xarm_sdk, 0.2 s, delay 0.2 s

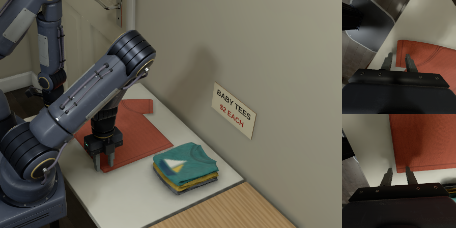R 336 -62 25, -1 -1 -100, 100 -2 -1, 36. L 277 155 24, 0 0 -100, 85 52 0, 36. Base. Camera -245 -1150 1152, 49 64 -60, 82 -57 6
right.set_servo_cartesian([336.1, -62.4, 25.4, -179.7, 0.3, 88.6])
right.set_gripper_position(281)
left.set_servo_cartesian([276.9, 154.6, 24.0, -179.7, 0.0, 121.5])
left.set_gripper_position(276)
base.move(0.0, 0.0, 0.0)

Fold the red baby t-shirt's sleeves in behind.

right.set_servo_cartesian([336.9, -62.5, 13.0, -180.0, 0.1, 88.6])
left.set_servo_cartesian([277.0, 154.3, 11.8, -179.8, 0.1, 121.5])
base.move(0.1, 0.0, 0.0)
